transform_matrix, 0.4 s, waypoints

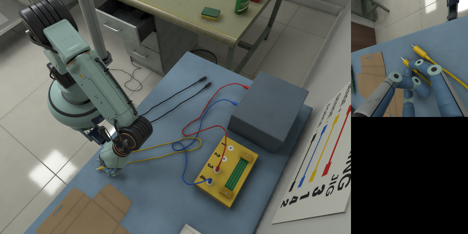R 359 -203 21, -41 -45 -79, 54 58 -61, 16, tips 0 28 101, 9 1 146, -10 1 146. Base. Camera 723 -209 744, -33 37 -87, 81 58 -6
matrix: -0.735 0.538 -0.413 0.359 0.678 0.580 -0.452 -0.203 -0.004 -0.612 -0.791 0.021; gripper: 0.016; thumb: 0.000 0.028 0.101; index: 0.009 0.001 0.146; middle: -0.010 0.001 0.146
base: 0.000 0.000 0.000

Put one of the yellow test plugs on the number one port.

matrix: -0.761 0.553 -0.338 0.375 0.642 0.717 -0.270 -0.133 0.093 -0.423 -0.901 0.146; gripper: 0.001; index: -0.002 0.000 0.140; middle: 0.001 -0.001 0.140
base: 0.000 0.000 -0.001
